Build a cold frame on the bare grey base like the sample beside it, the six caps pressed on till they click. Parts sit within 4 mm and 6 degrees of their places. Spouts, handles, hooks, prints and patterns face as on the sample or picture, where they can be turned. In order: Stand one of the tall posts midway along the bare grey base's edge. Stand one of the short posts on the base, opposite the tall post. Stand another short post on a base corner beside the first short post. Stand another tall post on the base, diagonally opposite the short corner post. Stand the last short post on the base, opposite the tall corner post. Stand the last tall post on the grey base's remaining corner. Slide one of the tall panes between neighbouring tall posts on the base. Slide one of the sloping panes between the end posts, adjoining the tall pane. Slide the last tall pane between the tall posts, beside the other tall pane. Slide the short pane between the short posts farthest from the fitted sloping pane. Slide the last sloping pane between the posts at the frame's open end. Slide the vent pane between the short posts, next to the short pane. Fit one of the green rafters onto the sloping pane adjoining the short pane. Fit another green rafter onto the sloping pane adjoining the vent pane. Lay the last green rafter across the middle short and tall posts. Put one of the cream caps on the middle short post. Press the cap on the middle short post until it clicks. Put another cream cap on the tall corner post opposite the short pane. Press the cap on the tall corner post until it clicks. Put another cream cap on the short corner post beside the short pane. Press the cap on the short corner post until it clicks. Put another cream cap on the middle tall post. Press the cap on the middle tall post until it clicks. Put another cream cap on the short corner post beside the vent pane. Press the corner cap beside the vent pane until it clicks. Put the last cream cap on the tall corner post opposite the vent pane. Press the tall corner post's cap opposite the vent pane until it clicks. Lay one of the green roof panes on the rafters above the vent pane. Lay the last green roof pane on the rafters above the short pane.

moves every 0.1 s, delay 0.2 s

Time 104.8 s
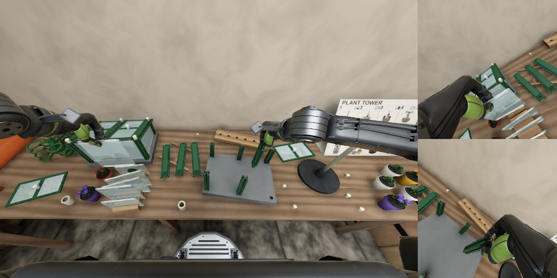C550 R548603328500600501502499600006t515532624i516560625m507545563r490543556l478542551e620549273 L411580321500600500504500400000t515459624i524447626m505446625r490457556l478459551e363550240 E500549

L533471511500503500500e508480538
L541486513e511480541
L543502513500502500500
L537510511500502500500
L524513506
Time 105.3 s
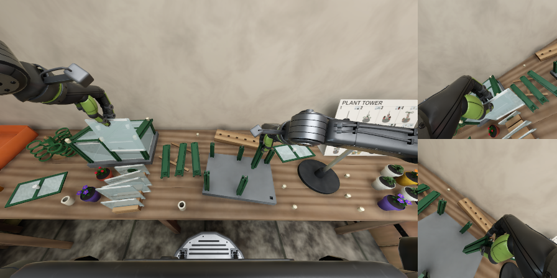C550 R548604328500600500502500600006t515532624i516560625m507545563r490543556l478542551e620549273 L429569326499600500500500400000t515459624i524447626m505446625r490457556l478459551e368541260 E500549

L510512502501501500500
L502507499
hold
hold
hold
